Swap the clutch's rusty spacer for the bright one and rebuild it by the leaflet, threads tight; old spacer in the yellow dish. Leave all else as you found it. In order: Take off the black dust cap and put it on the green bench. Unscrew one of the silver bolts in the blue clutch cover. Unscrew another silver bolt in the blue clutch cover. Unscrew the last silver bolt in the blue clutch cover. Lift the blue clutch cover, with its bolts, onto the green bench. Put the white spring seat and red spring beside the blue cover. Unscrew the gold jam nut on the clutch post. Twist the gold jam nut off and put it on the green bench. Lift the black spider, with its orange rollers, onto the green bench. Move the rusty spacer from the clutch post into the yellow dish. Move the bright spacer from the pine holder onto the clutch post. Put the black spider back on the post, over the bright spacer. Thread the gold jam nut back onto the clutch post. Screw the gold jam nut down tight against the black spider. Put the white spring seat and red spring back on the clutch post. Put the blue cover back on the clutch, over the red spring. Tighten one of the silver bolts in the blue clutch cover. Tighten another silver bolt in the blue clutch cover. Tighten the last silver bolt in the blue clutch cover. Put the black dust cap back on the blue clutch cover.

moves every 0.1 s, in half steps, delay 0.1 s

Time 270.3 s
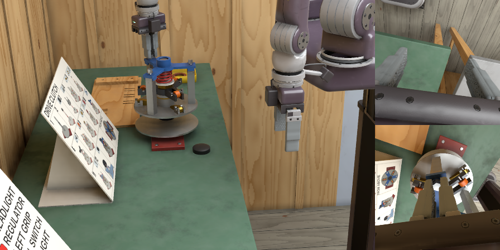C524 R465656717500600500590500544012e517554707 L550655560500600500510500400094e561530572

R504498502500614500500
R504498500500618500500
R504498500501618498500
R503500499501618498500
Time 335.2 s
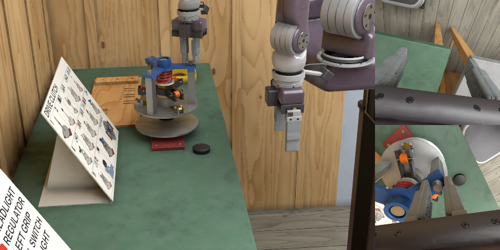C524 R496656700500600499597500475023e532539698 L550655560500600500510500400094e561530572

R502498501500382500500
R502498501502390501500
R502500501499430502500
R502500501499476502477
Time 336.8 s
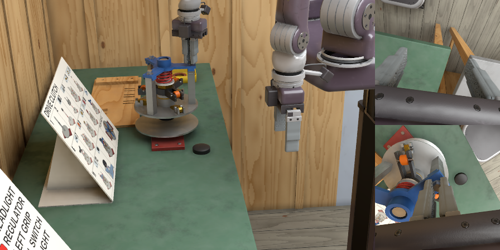C524 R496656700499600500587500451012e532539698 L550655560500600500510500400094e561530572

R504498500501616498500
R504498500500618500500
R504498500500618500500
R504498500498616499500
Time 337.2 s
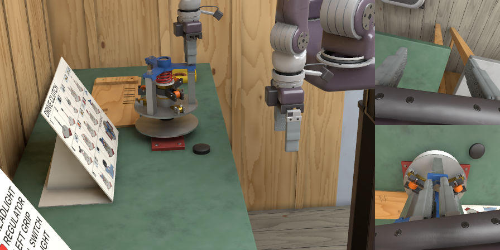C524 R496656700499600500508500400012e532539698 L550655561500600500510500400094e561530572

R504498500498618499500
R504498500500620500500
R503498499501618498500
R503498499498618499500
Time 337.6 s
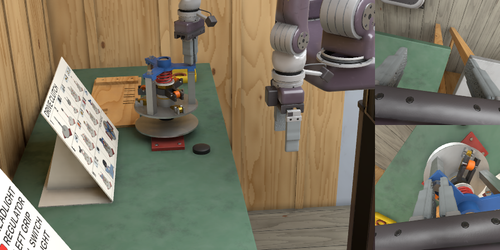C524 R496656700499600500429499430012e532539698 L550655560500600500510500400094e561530572

R503498499500618500500
R503498499500618500500
R503498499500616500500
R502498501500618500500
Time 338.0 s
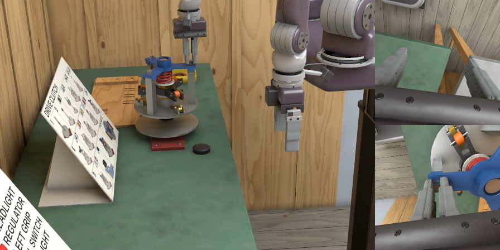C524 R496657700500600500400500510012e532539698 L550655561500600500510500400094e561530572

R502498501500618500500
R502498501500618500500
R502498501500618500500
R502498501500610500500
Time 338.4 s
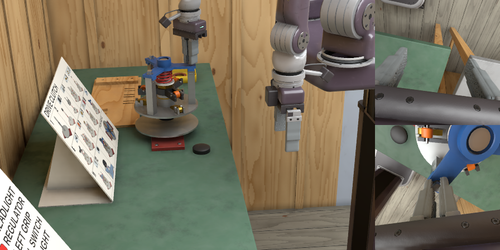C524 R496657700499600500435500576012e532539698 L550655560500600500510500400094e561530572

R502498501500570500500
R502498501500526500500
hold
hold
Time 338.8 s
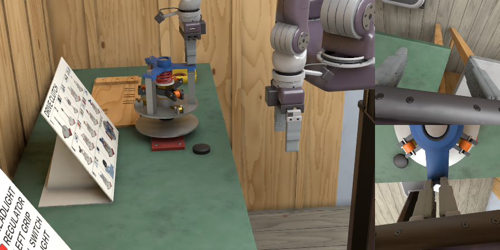C524 R496657700499600500482500598012e532539698 L550655560500600500510500400094e561530572

R502498501500500500511
hold
hold
hold
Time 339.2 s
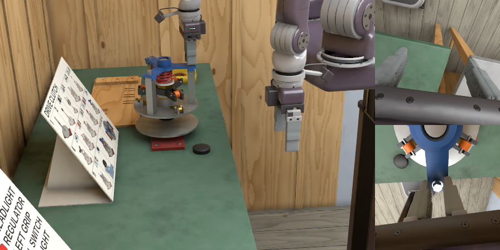C524 R496656700499600500482500598023e532539698 L550655560500600500510500400094e561530572

R503498499500492500500
R503498499500452500500
R504498502500408500500
R504500502500386500500
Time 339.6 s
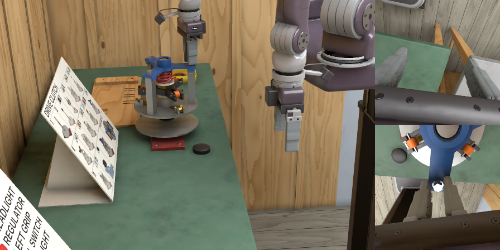C524 R496656700500600500459500591023e532539698 L550655560500600500510500400094e561530572

R502500501500382500500
R502498501498382499500
R502498501497382501500
R502498501499382502500
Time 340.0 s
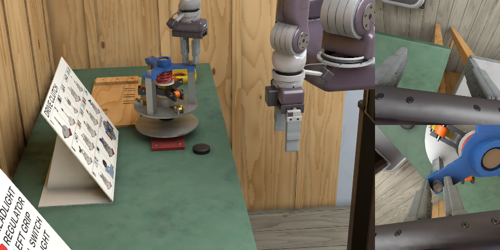C524 R496656700500600500404500528023e531539698 L550655560500600500510500400094e561530572

R502498501500382500500
R503498499500382500500
R502500501500382500500
R502500501500382500500
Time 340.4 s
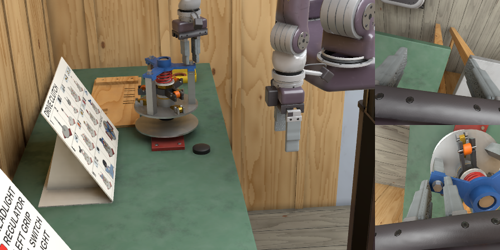C524 R496656700500600500417500444023e532539698 L550655560500600500510500400094e561530572

R502498501500382500500
R502498501499384502500
R502498501499382502500
R504498502500382500500
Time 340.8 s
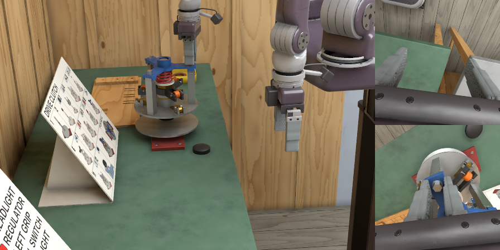C524 R496657700499600500489500401023e532539698 L550655560500600500510500400094e561530572

R502498501500382500500
R502500501500382500500
R502500501500382500500
R502498501500382500500
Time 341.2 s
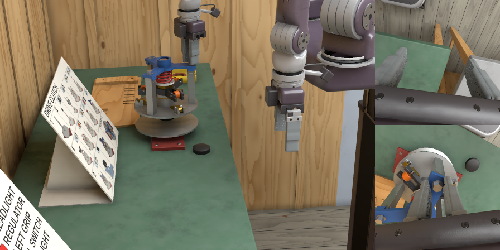C524 R496657700500600500569500428023e532539698 L550655560500600500510500400094e561530572

R502498501500382500500
R502498501499384502500
R503498499499382502500
R502498501499382502500
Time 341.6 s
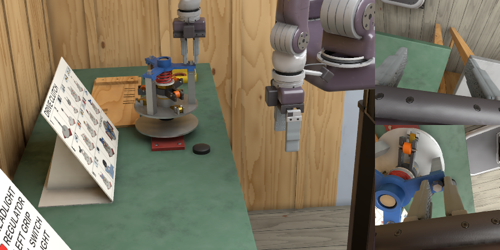C524 R496657700500600499600500507023e532539698 L550655560500600500510500400094e561530572

R502498501500390500500
R502500501500430500500
R502500501499474502477
hold
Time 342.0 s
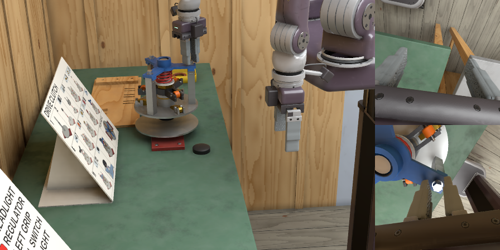C524 R496657700500600500576500565023e532540698 L550655560500600500510500400094e561530572

hold
hold
R502498501500508500500
R502498501500548500500
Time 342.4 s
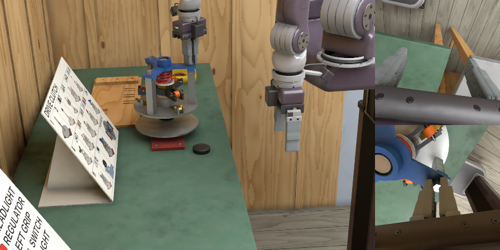C524 R496657700500600499577501564012e532540698 L550655560500600500510500400094e561530572

R502498501500592500500
R502498501501614498500
R504498500501618498500
R504498500501618498500
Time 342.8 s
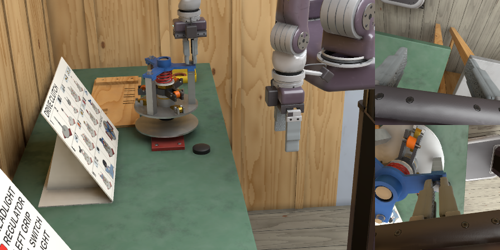C524 R496657700500600499600500504012e532539698 L550655560500600500510500400094e561530572

R504498502501618498500
R504498502501618498500
R503498499500618500500
R503498499500618500500
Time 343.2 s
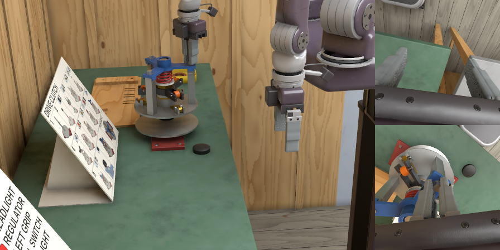C524 R496657700499600500567500426012e532539698 L550655560500600500510500400094e561530572

R502498501500618500500
R504498502500618500500
R502498501500616500500
R502498501498618499500
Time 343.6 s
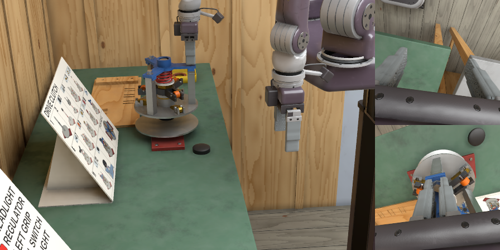C524 R496657700499600500475500403012e532539698 L550655560500600500510500400094e561530572

R504498502498618499500
R502498501500618500500
R503498499501616498500
R502498501500618500500
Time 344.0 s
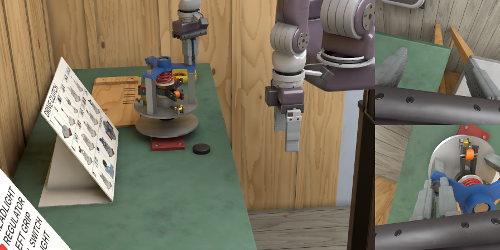C524 R496657700499600500415499447012e531539698 L550655560500600500510500400094e561530572

R504498502500618500500
R502498501500618500500
R503498499500618500500
R504498502500618500500
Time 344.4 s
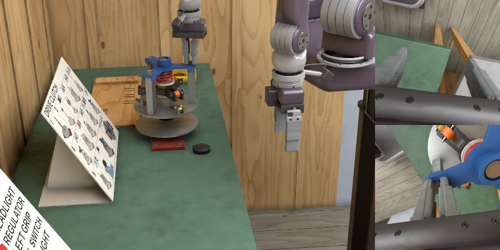C524 R496657700500600500405500531012e531539698 L550655560500600500510500400094e561530572

R504498502500618500500
R503498499501618498500
R503498499501610498500
R504498502500568500500
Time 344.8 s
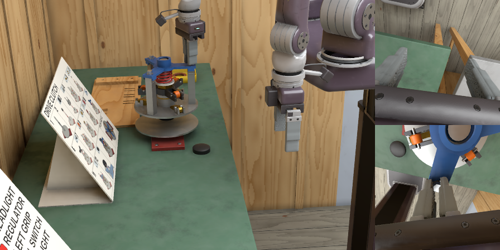C524 R496657700500600500471500596012e531539698 L550655561500600500510500400094e561530572

R504498502500526500500
hold
hold
hold
hold
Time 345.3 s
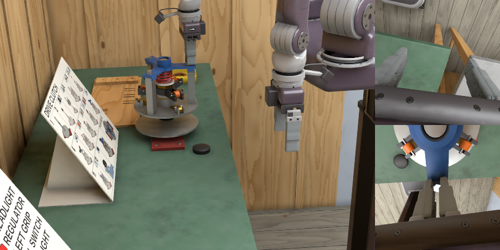C524 R496657700500600500482500598012e531539698 L550655560500600500510500400094e561530572

R503498499500500500511
hold
hold
R502498501
R502498501500472500500
